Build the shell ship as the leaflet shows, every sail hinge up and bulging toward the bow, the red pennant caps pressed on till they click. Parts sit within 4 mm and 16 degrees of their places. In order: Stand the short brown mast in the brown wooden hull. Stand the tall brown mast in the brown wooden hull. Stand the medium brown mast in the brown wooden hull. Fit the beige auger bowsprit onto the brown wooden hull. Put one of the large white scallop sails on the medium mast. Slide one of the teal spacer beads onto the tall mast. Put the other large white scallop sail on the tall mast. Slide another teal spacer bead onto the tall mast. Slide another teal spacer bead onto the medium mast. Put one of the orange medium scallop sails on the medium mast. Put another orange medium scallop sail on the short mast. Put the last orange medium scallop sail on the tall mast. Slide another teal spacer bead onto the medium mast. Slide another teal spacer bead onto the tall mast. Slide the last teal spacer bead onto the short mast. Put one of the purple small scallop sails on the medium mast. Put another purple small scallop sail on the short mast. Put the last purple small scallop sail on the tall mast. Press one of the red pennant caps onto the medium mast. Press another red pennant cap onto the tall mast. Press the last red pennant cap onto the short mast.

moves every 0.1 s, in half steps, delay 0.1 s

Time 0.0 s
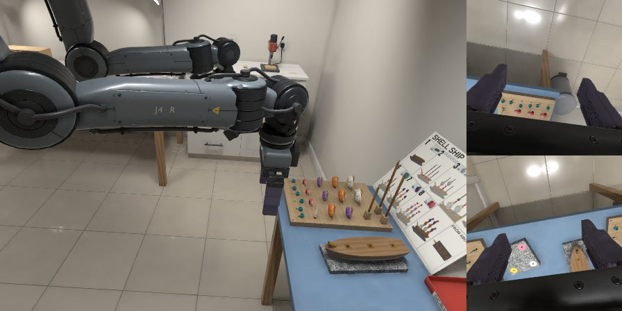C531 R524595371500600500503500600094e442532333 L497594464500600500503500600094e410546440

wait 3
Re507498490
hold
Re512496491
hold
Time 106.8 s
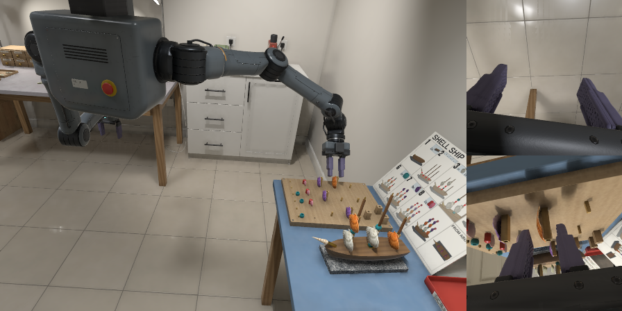C531 R609653476498576435600500497033e539558516 L345683595500600500403500525094e349635505

R500528493
R501514498
hold
hold
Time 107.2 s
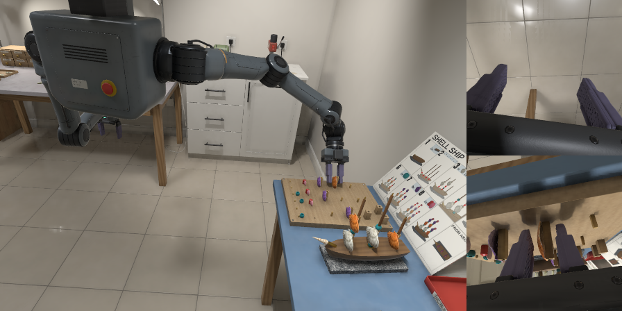C531 R609658475498576435600500497024e540563513 L345683595500600500403500525094e349635505

hold
hold
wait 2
R498490499
R498480499
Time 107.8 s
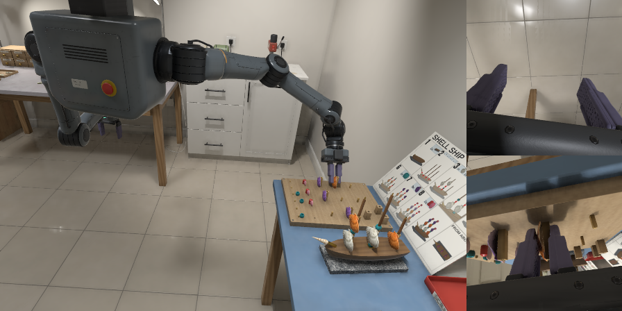C531 R609658474498576436600500497017e540563513 L345683595500600500403500525094e349635505

R498466499e498468513
R499452494
R502442474
R504436448
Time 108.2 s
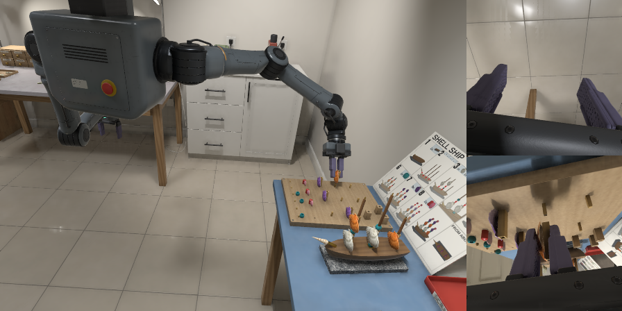C531 R609649473498577436600500497017e539557516 L345683595500600500403500525094e349635505

R503436430
R503438420500498500500
R501440416500496500500
R501440416
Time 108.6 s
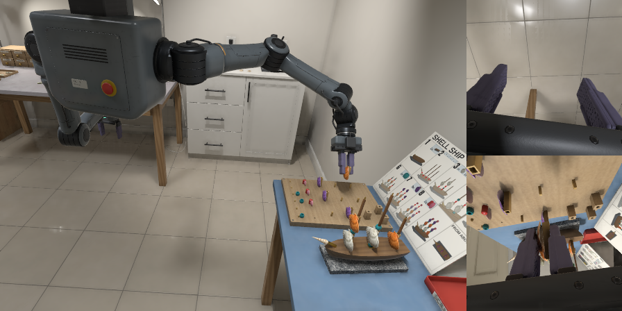C531 R609635457499577436600500498017e539549517 L345683595500600500403500525094e349635505

R499440414499498502500
R499442414499496502500
R498444413498496499500
R495446414498496499500e511480478
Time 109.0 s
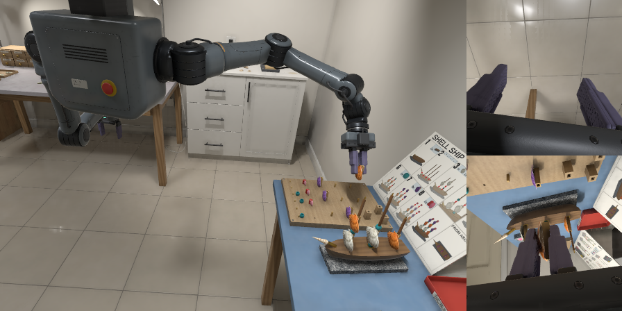C531 R609622438500577436600500501017e540545514 L345683595500600500403500525094e349635505

R496444412e517478468
R496444412500498500500
R496446412500496500500
R495450411500496500500
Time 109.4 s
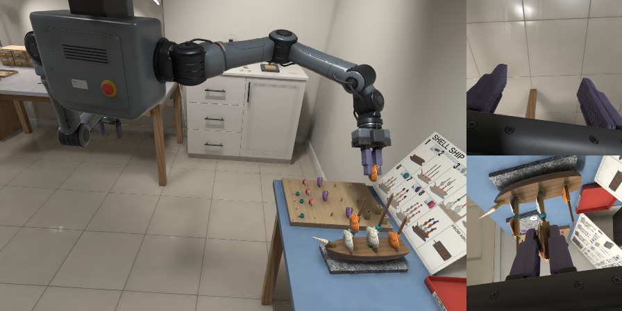C531 R608609418502576436600500504017e544541508 L345683595500600500403500525094e349635505

R495450411500496500500
R495452414500496500500
R495462424
R496474439498498499500
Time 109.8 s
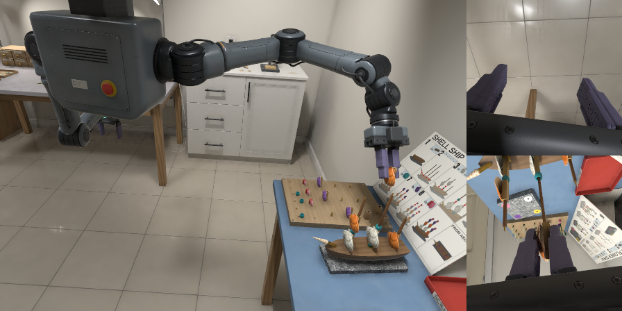C531 R607599399504577436600500506017e549538498 L345683595500600500403500525094e349635505

R497488468
R499498492
hold
hold
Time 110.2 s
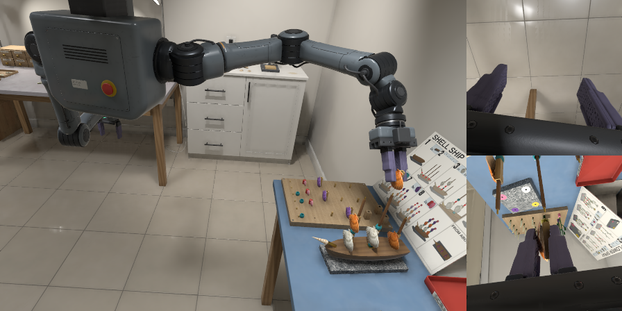C531 R606596393505576435600500507017e550538493 L345683595500600500403500525094e349635505

R500512500502500501500
R501528498
R501538498
R500544500
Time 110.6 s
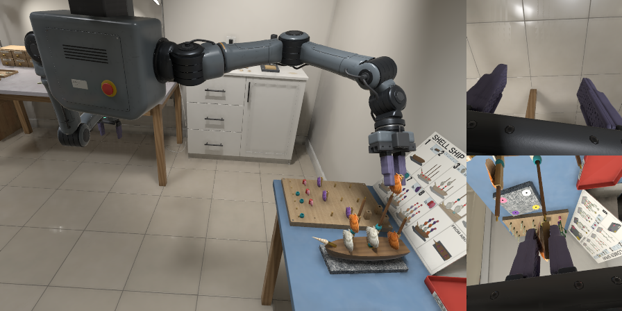C531 R606601392505577436600500507017e551539492 L345683595500600500403500525094e349635505

R500566500
R500586500
R498596499e506534492
R500592500e507530488
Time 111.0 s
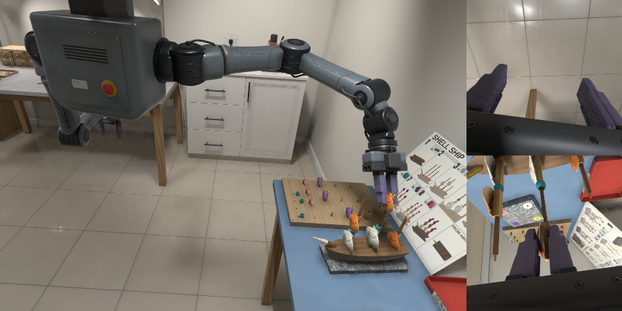C531 R606617392504577436600500507017e552545491 L345683595500600500403500525094e349635505

R500562500
R500528503500500500516
R500512503
R500504500
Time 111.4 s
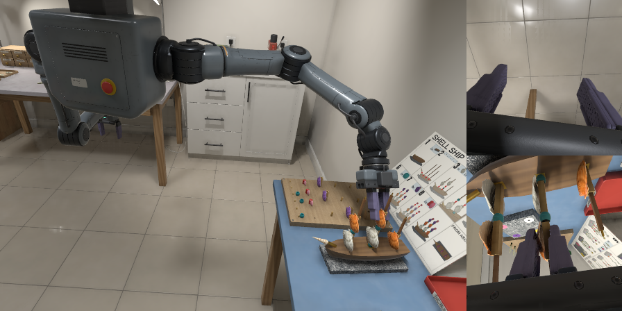C531 R606628392504576436600500507017e552550489 L345683595500600500403500525094e349634505

R500502500
hold
R500500500
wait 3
R495498524502492501500
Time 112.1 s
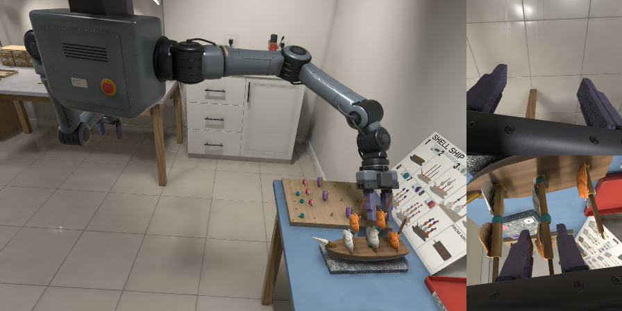C531 R606629392504577436600500507033e553550489 L345683595500600500403500525094e349634505

R488496549504484501500
R475504559507476500500
R461512558509470502494
R451520551508466503500
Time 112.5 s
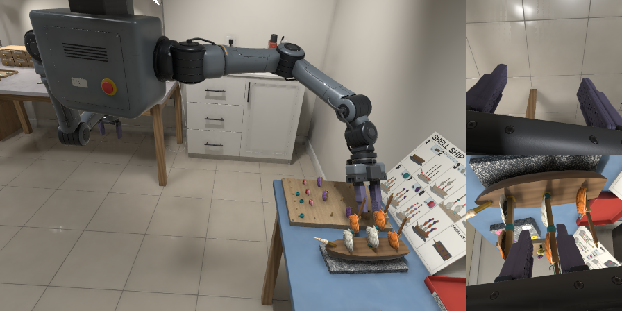C531 R602629403513579440598500521033e549550498 L345683595500600500403500525094e349634505

R448524546509466504500e477500548
R447528543509466504500e479498537
R450530540509466504500
R447532537509468504500
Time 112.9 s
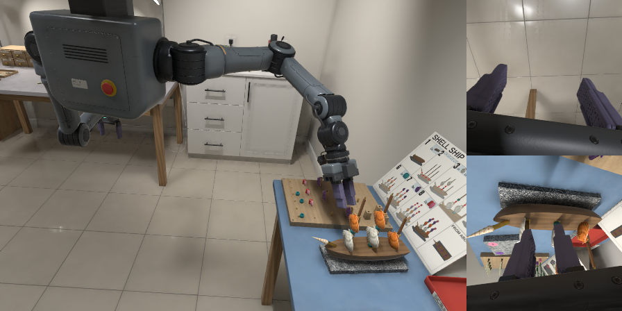C531 R591635413525583451588500547027e543551510 L345683595500600500403500525094e349635505

R445534536508468506500
R445536536508466506500
R446538535508466506500
R447538533507466508500
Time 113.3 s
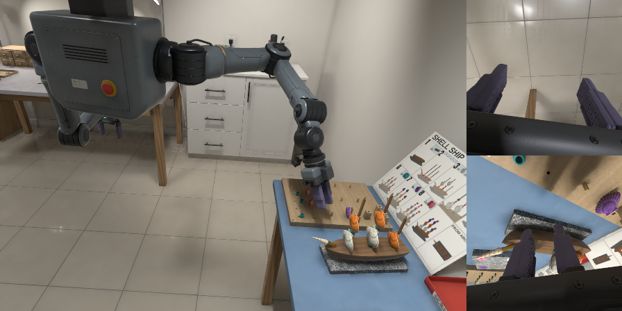C531 R579642421533587464573500568027e541553514 L345683595500600500403500525094e349635505

R450540533507468508500
R460538530505472506500e503510492
R471532526504478505500e504506495
R484520515503488502500
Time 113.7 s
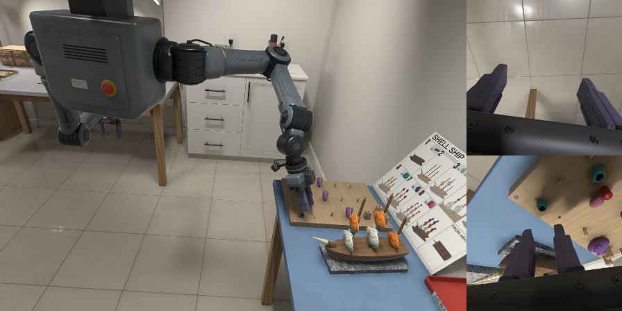C531 R569651428536590476556500583027e541556514 L345683595500600500403500525094e349635505

R495506504502496501500
hold
hold
hold
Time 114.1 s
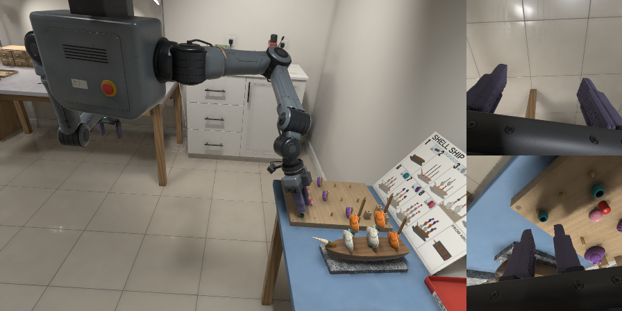C531 R568652429536591478552500585027e541556513 L345683595500600500403500525094e349635505

hold
R504516498
R508532496
R508534496
R508530496500500500473
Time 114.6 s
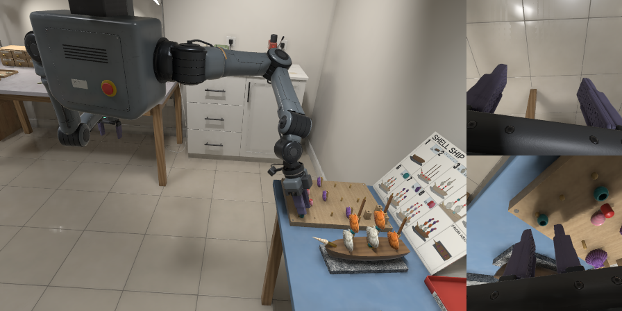C531 R568656429536591478553500585027e542558512 L345683595500600500403500525094e349635505

R507520498
R504510498
hold
hold
